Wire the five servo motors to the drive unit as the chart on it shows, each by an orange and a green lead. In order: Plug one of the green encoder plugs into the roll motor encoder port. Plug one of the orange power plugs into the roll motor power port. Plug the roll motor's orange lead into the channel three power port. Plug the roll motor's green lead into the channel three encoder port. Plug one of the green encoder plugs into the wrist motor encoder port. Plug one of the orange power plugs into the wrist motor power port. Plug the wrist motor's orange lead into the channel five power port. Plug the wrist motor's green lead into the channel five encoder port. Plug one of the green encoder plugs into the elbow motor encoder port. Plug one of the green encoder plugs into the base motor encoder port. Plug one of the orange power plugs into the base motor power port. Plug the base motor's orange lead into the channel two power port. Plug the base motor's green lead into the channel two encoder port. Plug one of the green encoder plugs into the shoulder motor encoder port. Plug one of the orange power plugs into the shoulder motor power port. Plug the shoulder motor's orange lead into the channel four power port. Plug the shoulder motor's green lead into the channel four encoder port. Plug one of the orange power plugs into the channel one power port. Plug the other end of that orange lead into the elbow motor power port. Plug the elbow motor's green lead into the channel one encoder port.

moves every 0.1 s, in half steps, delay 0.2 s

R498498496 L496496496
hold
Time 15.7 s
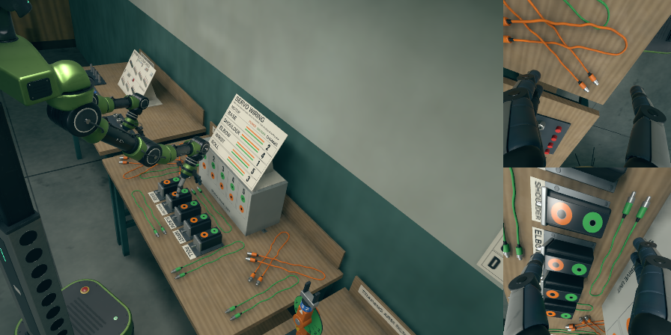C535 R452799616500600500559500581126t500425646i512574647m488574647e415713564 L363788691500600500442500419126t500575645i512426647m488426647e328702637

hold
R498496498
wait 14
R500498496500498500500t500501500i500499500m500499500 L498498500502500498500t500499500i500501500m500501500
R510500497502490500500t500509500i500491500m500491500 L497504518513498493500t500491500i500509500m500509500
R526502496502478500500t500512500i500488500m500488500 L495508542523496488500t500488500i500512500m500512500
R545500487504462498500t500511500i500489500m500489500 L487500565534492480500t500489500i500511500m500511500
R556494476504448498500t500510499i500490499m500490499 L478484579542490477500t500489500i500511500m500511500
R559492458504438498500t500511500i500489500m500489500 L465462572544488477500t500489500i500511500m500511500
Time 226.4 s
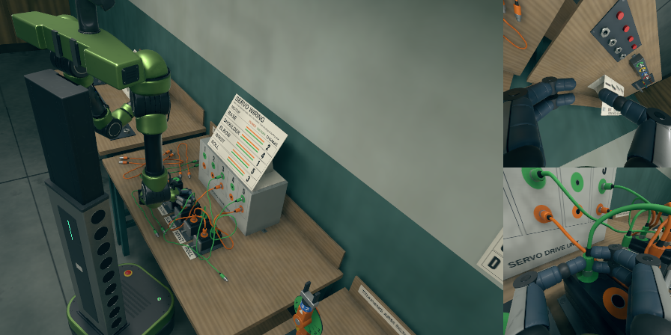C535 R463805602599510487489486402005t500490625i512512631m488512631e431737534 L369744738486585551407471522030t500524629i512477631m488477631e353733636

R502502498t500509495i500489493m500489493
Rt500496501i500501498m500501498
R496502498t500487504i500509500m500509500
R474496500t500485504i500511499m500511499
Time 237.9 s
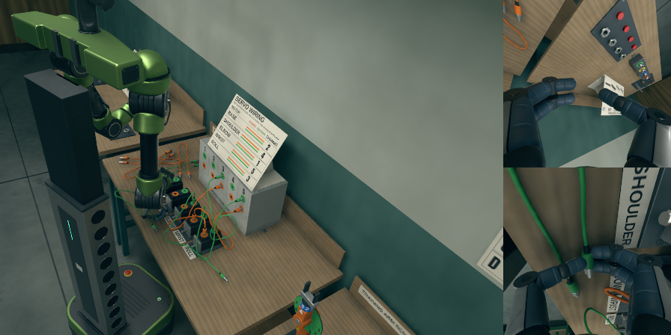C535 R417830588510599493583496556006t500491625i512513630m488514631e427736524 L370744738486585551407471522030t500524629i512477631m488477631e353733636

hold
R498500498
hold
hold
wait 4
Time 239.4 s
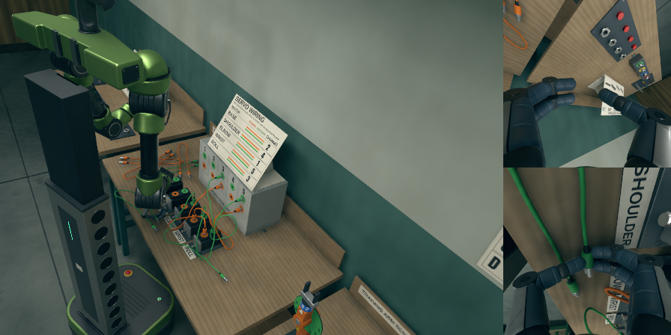C535 R416830588510599493583496556008t500489626i512514631m488515632e427736524 L370744738486585551407471522030t500524629i512477631m488477631e353733636

Ri500503500
hold
Rt500499500
Rt500497502
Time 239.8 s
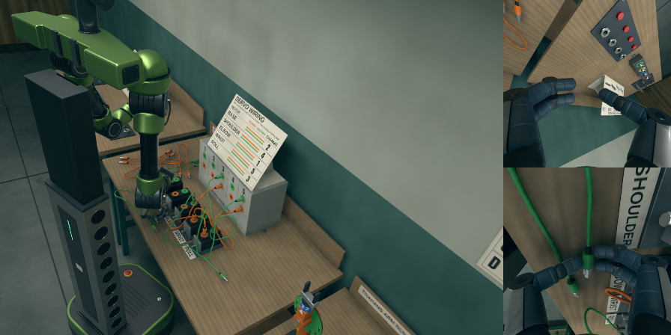C535 R416830588510599493583496556014t500486626i512518631m488518631e427736524 L369744738486585551407471522030t500524629i512477631m488477631e353733636

Rt500496503m500500499
Rt500496503
Rt500497502
hold
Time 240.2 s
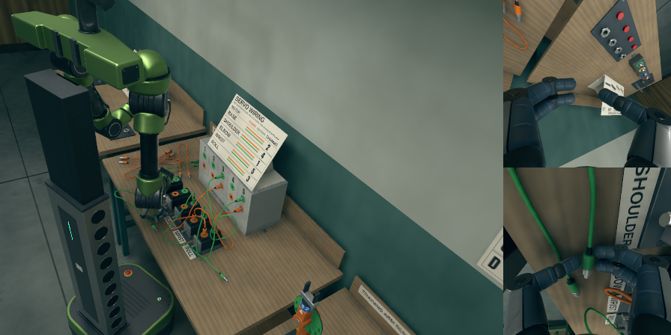C535 R416830588510599493583496556018t500483628i512518630m488519631e427736524 L370744738486585551407471522030t500524629i512477631m488477631e353733636

hold
Rt500499501
hold
R500502498t500504501i500495500m500495500
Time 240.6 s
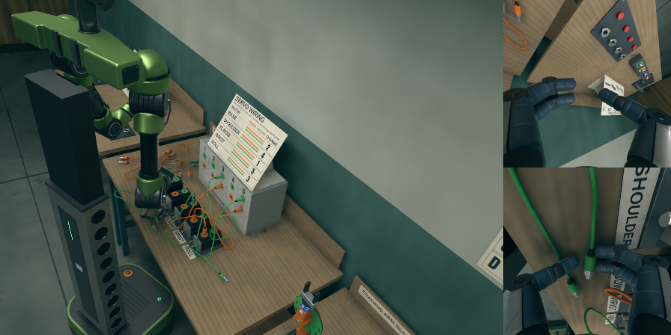C535 R416830588510599492583496556020t500481629i512518630m488518630e427736524 L370744738486585551407471522030t500524629i512477631m488477631e353733636

R500508498
R502514498t500505500i500495500
R502514498t500504500i500495500m500495500
Rt500504501i500495500m500495500
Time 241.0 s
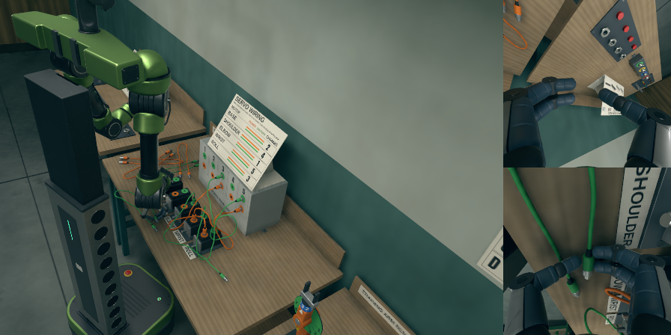C535 R416830588510599492583496556013t500485629i512515631m488515630e427736525 L369744738486585551407471522030t500524629i512477631m488477631e353733636

Rt500503499i500496499m500496498
Rt500511493i500490495m500490494
R502512498t500518487i500485491m500484490
Rt500518487i500484491
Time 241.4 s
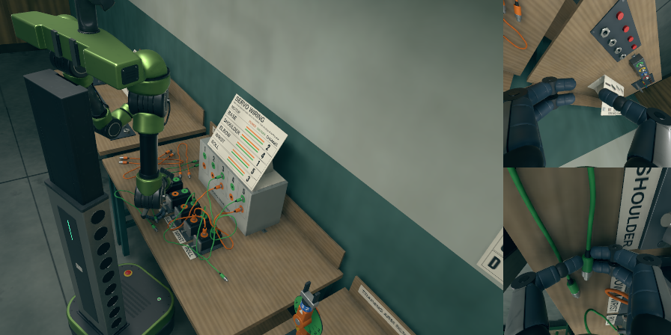C535 R416830588510599493583496556009t500487628i512512630m488513631e427736525 L369744738486585551407471522030t500524629i512477631m488477631e353732636

Rt500517489i500485493
hold
hold
hold
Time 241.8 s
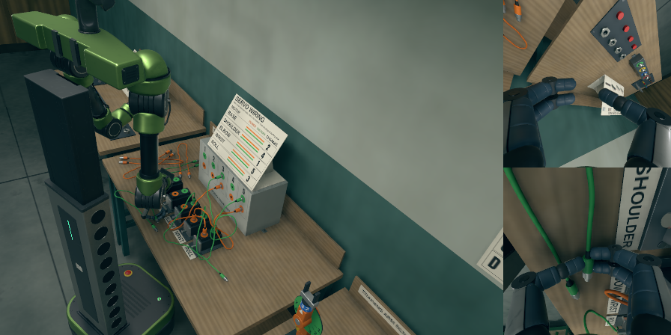C535 R417831588510599493583496556006t500489625i512512628m488513630e427736525 L369744738486585551407471522030t500524629i512477631m488477631e353733636

R500482498
R500454498
R500422498t500514491i500486492m500485491
R500402498t500510495i500488494m500487493
R498394502506500502500t500511494i500487493m500486492
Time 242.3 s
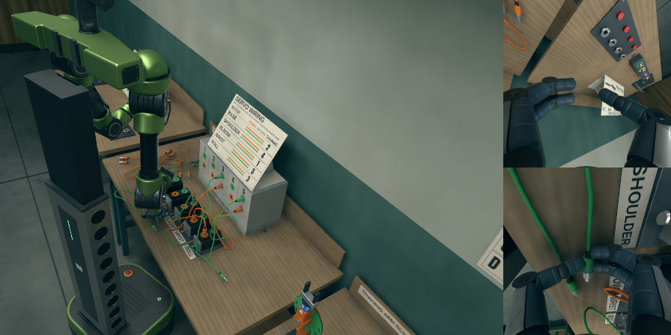C535 R417828588510599493582496556005t500490625i512512630m488513631e427736524 L370744738486585551407471522030t500524629i512477631m488477631e353733636

R494394506512504503500t500513492i500486492m500485491
R488402521529508508500t500516489i500484490m500483489
R483414537547514513500t500516490
R482422549561516518500t500515490
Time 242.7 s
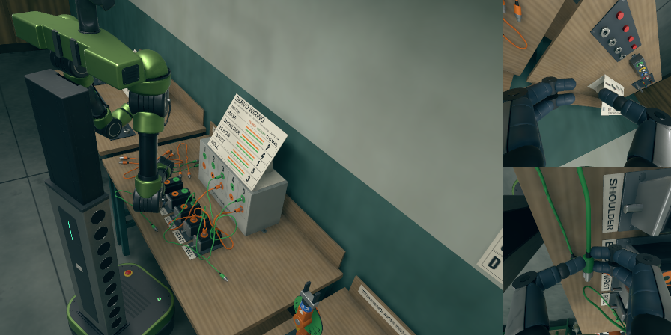C535 R416811589509599496583495556006t500490625i512512630m488513631e427734517 L369744738486585551407471522030t500524629i512477631m488477631e353733636

R486426557565518521500
R491432564567518523500
R499440570569518521500
R505452573569520519500
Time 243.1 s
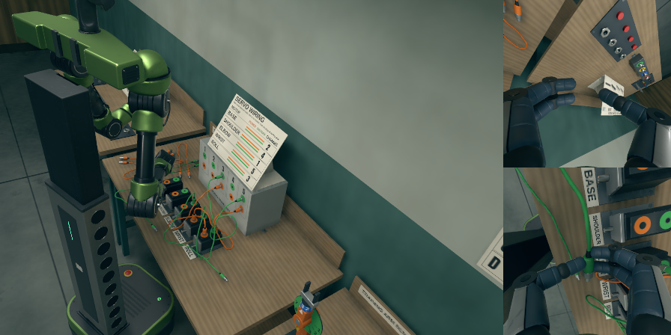C535 R413797597500597526588488546005t500490625i512512630m488513631e425729505 L370744738486585551407471522030t500524629i512477631m488477631e353733636

R513460575569522517500
R519470572569524513500
R525476568569526511500
R530482558568528509500
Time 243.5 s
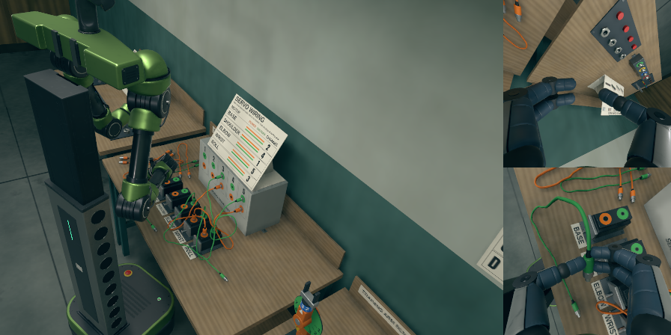C535 R414787610494579561594484529005t500490625i512512630m488513631e419725498 L370744738486585551407471522030t500524629i512477631m488477631e353733636

R534484553568532507500
R537486549564534503500
R539488547558536500500
R541488549550536500500
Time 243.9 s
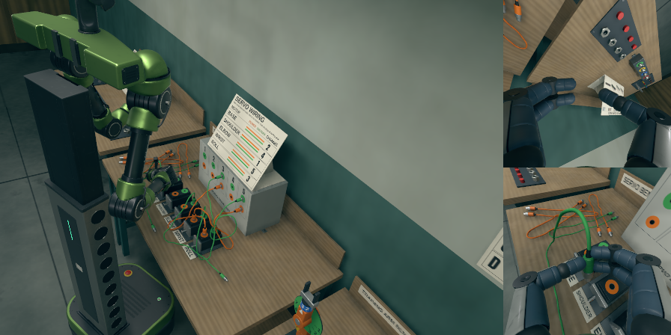C535 R418783623502548588598483507005t500490625i512512630m488513631e415724496 L370744738486585551407471522030t500524629i512477631m488477631e353733636

R540494551542532501500
R535510549530526500500
R527532544522518500500t500514491i500485491m500484490
R518556531512512499500t500511494i500488493m500487492
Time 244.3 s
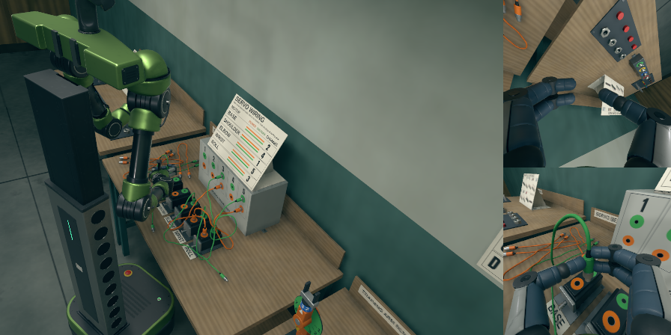C535 R425779632520519596597486482005t500490625i512512630m488513631e421726499 L370744738486585551407471522030t500524629i512477631m488477631e353733636

R511572521t500510495i500488494m500488493
R509580521
R508576531
R513560543
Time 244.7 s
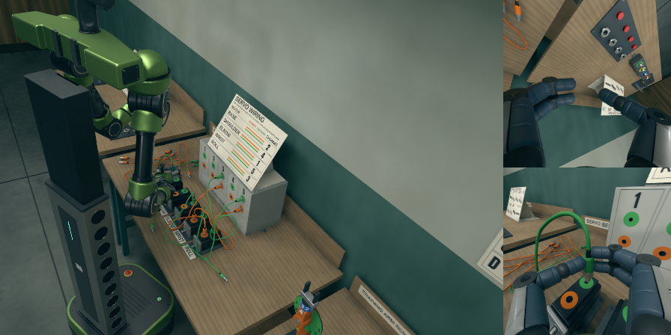C535 R430788638529510595595488472006t500490625i512512631m488513631e424731509 L370744738486585551407471522030t500524629i512477631m488477631e353733636

R514540549t500512493i500486492m500486492
R511520537t500514491i500485491m500484490
hold
Rt500510494i500488493m500487492
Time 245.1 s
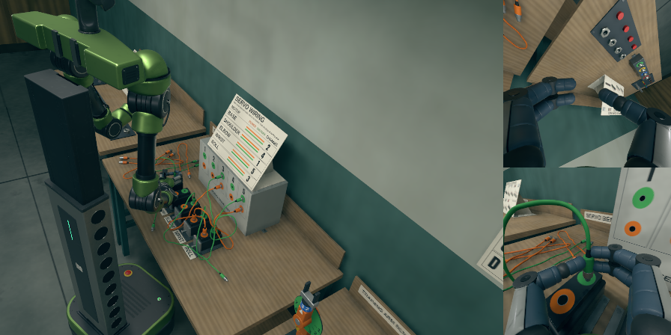C535 R432799645529509595595488472006t500490626i512512631m488513631e424735522 L370744738486585551407471522030t500524629i512477631m488477631e353733636

hold
R498498498
hold
hold
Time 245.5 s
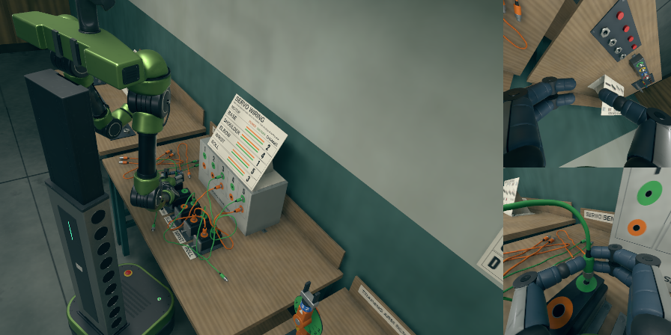C535 R432800648529509595595488472006t500490625i512512631m488513631e424736525 L369744738486585551407471522030t500524629i512477631m488477631e353733636

hold
hold
hold
hold
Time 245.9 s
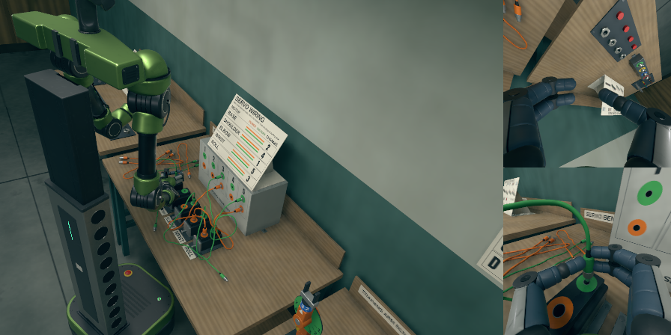C535 R432800648529510595595488472006t500490625i512512631m488513631e424736525 L370744738486585551407471522030t500524629i512477631m488477631e353733636

R496506498506500500500
R496510498512500501500
R498510500
R500508502
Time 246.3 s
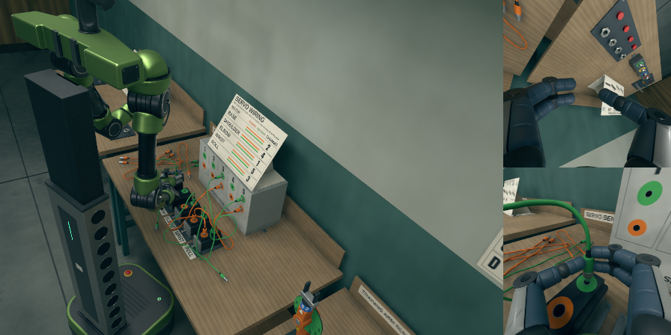C535 R432800648529509595595488472006t500490625i512512631m488513631e424736525 L369744738486585551407471522030t500524629i512477631m488477631e353733636

R500506500
R500506500
R500506500t500511494i500487492m500486492
R500506500t500513492i500486491m500485491
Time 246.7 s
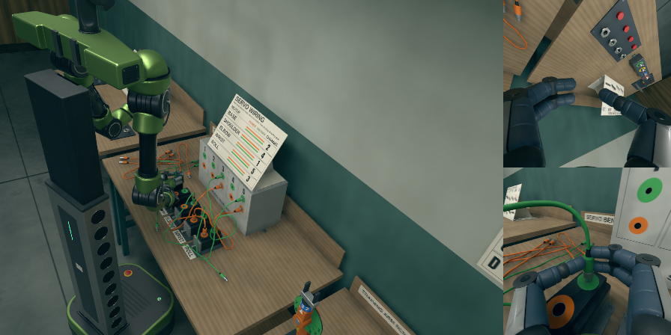C535 R432802648529505596595490472006t500490625i512512631m488513631e425736528 L370744738486585551407471522030t500524629i512477631m488477631e353733636

Rt500515490i500484490m500483490
Ri500483489m500483489
hold
Rt500515490
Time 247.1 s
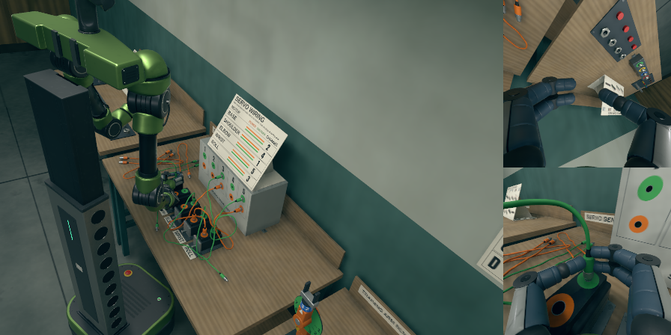C535 R432802648529505596595490472005t500490625i512512631m488513631e425737529 L369744738486585551407471522030t500524629i512477631m488477631e353733636

hold
hold
hold
R500508498
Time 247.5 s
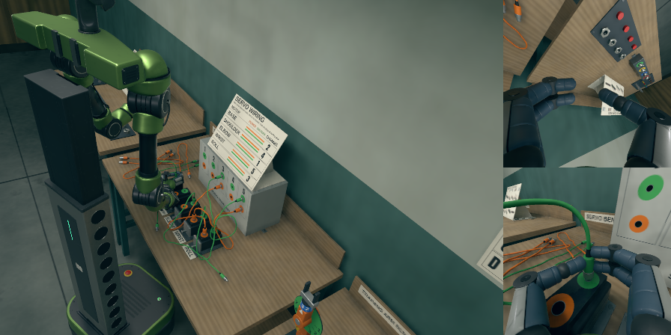C535 R432802648529505596595490472005t500490625i512512631m488513631e425737529 L370744738486585551407471522030t500524629i512477631m488477631e353733636

R500516498
R500522498
R500524498
R500522498
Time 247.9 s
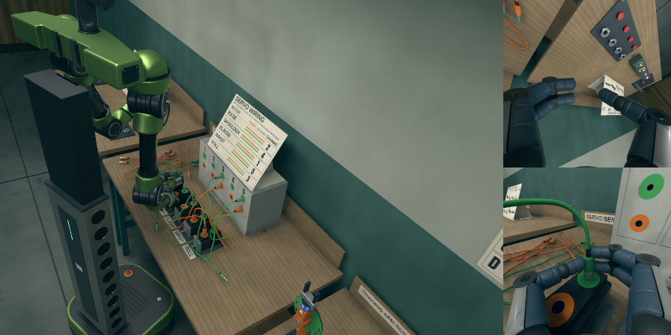C535 R432803648529504596595490472005t500491625i512512631m488513631e425737530 L369744738486585551407471522030t500524629i512477631m488477631e353733636

R500516498
R500512498
R500506498
R500500498
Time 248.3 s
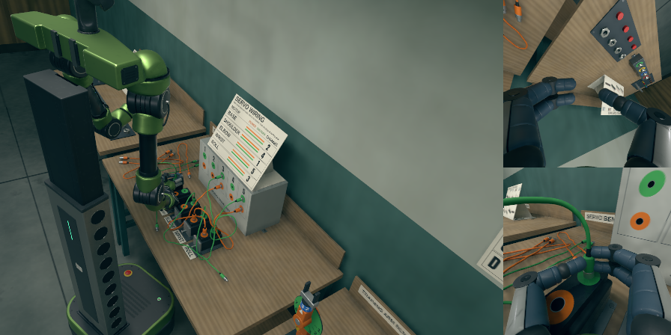C535 R432804648529504596595490472005t500491624i512512631m488514631e425737532 L369744738486585551407471522030t500524629i512477631m488477631e353732636

R500496498500500500500
R500496498
hold
hold
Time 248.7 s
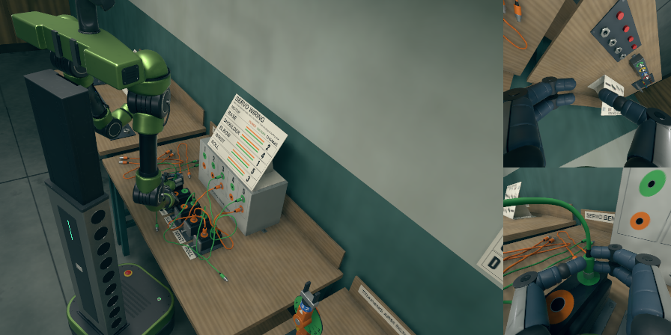C535 R432804648529505596595489472005t500491624i512512631m488514631e425737530 L370744738486585551407471522030t500524629i512477631m488477631e353733636

hold
hold
R500498500t500514491i500484490 L505510492505490490500m500501500
R500500500t500508495i500490493m500489493 L511524487510480479500t500499500i500501500
Rt500496502i500501498m500500498 L520540477515468463500
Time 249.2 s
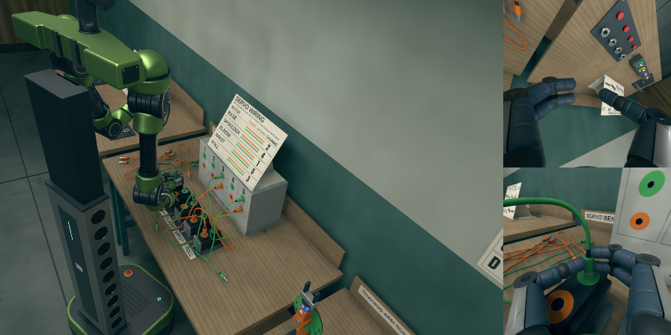C535 R432804648529505596595490472005t500491625i512512631m488513631e425737530 L370744738486585551407471522030t500524629i512477631m488477631e353733636

R498500496t500487505i500510500m500508500 L526552472517460453500
R490494473t500485505i500511500m500510500 L531560466520454445500
R484486449t500485504i500511500m500510499 L533562464520448443500
R482460443t500494501i500505500m500505500 L533560460520446443500
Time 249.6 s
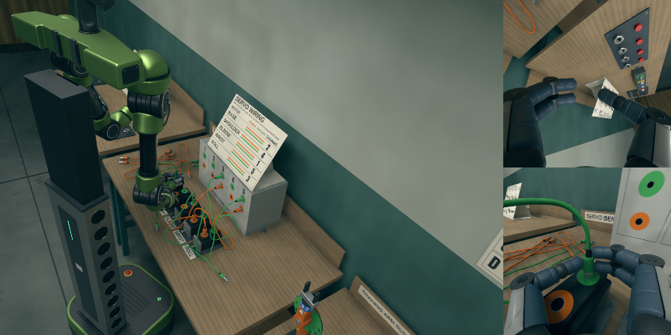C535 R432804648529504596595490472016t500484627i512517630m488517631e425737531 L374751735494582557400492502028t500523629i512478630m488478631e352734633

R487430455t500499500i500501500m500501500 L535556458518444445500
R490406469 L537556457516442445500
R493396479 L539552459516440447500
R495390486t500501500 L539550459514440449500
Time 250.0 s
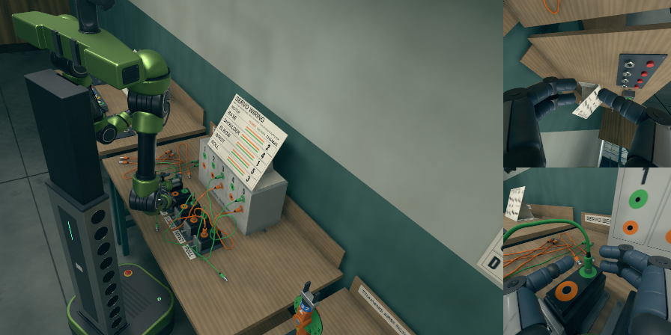C535 R429796639529505596595490472032t500475630i512524630m488524631e425734519 L380762729501575566408526471028t500523629i512478630m488478631e350735627

R497390488502498496500 L539546457512438451500
R499396490507492482500 L541542455507438452500
R500408494515482463500 L542538451505436452500
R500424498518474447500 L544532449503434454500
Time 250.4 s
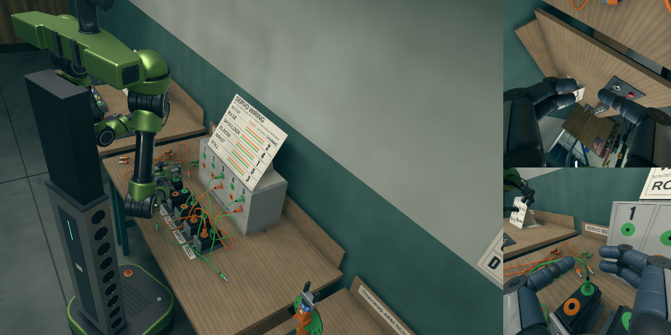C535 R429778637528504596595488473030t500476629i512523630m488523631e424730506 L387771722497569572436554445028t500523629i512478630m488478631e349736624

R500440504517470435500 L544528449501432456500
R503448510513470429500 L546524449497430458500
R507450517511470427500 L548522449495428458500
R515452519507472426500 L550518447493428459500
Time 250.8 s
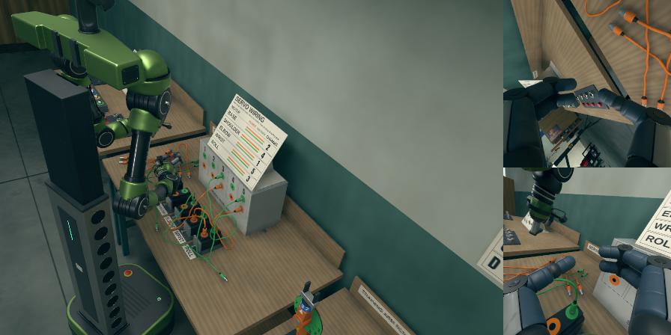C535 R428764637512488599591461484030t500476629i512523630m488523631e416728504 L395776713487570571478567430028t500523629i512478630m488478631e349736622

R521456516503472426500 L550516446491428461500
R531464510498474424500 L550512446487428463500
R542472505492476423500 L552510446483428463500
R552482498483478425500 L552506448481428464500
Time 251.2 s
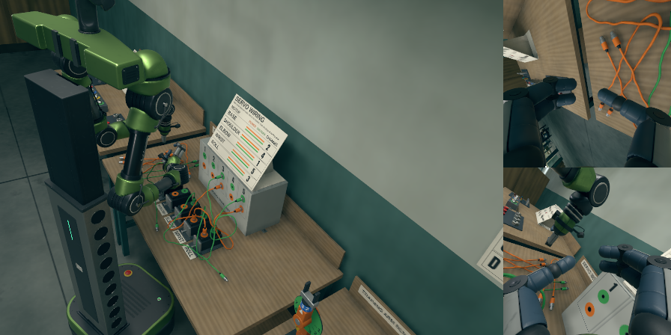C535 R431756640488484598567426495030t500476629i512523630m488523631e410730510 L404780704476577560525564428028t500523629i512478630m488478631e351736623

R563490493477482426500 L552504448478428466500
R574492481471484428500 L552502450476428468500
R580490474467486429500 L554500450474428468500
R581486466465486433500 L552502452472428468500
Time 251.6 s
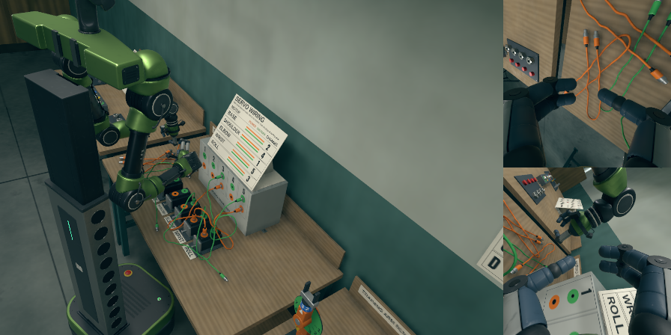C535 R440753640472502596527404510030t500476629i512523630m488523631e408732518 L413782695471588539566547442028t500523629i512478630m488478631e354735625

R577482463464488439500 L552502454470428468500
R565480467468490450500 L549504457470430468500
R548482471473494462500 L549508459468430470500
R527488482482496477500 L547516461468434470500
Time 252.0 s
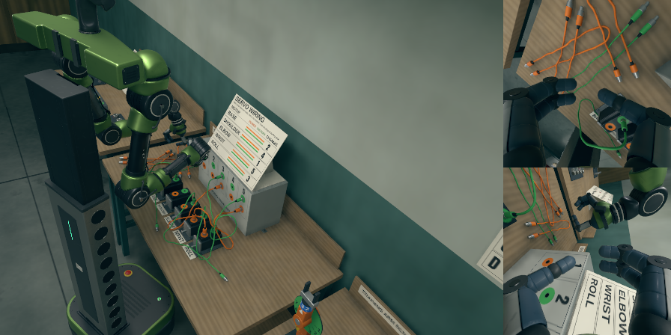C535 R454752634471533590487406530030t500476629i512523630m488523631e411735526 L423782686478597512592525471028t500523629i512478630m488478631e356734626

L545530467470440474500
L530558476479458480500
L515584487489478489500
R498498500 L502604494
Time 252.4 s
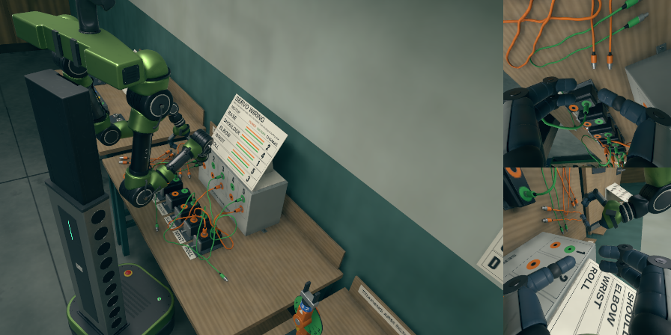C535 R459750631474545585474412539030t500476629i512523630m488523631e414736529 L431786680494599488600507506028t500523629i512478630m488478631e355735626

L500610498
L498614500
L498612500
L496602498
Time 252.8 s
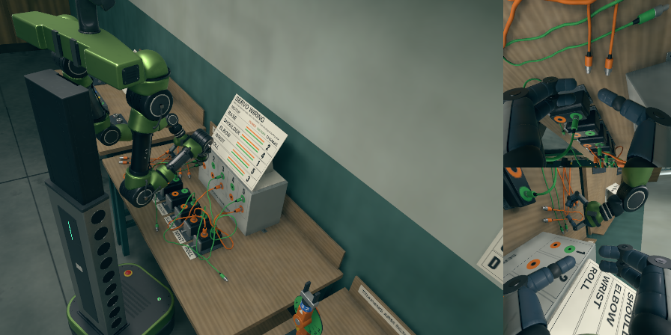C535 R459750632474546585474412539030t500476629i512523630m488523631e414736530 L433804679498599484599504511028t500523629i512478630m488478631e355735626

L498584498
L496554498
hold
hold
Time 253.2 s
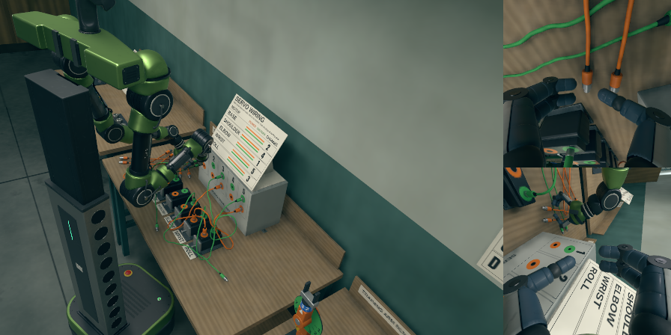C535 R459750632474546585474412539030t500476629i512523630m488523631e414736530 L433821679498599484599504511028t500523629i512478630m488478631e358733629

L498500498
hold
hold
hold
hold
